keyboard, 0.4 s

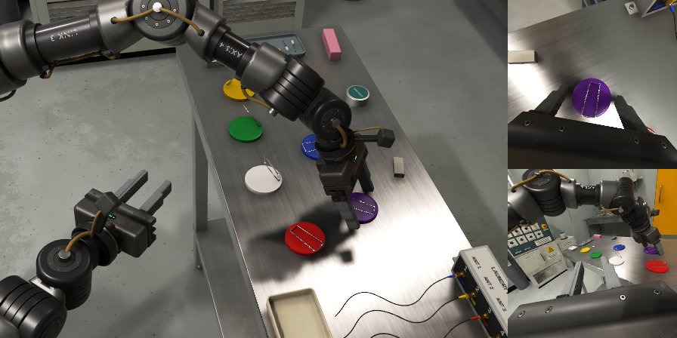R -112 790 705, 47 8 88, 88 0 -47, 33. L 243 932 804, 42 89 -16, -37 0 -93, 86. Camera 948, 4 73 69, 100 -5 0

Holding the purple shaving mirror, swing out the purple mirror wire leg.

L> e1 x40
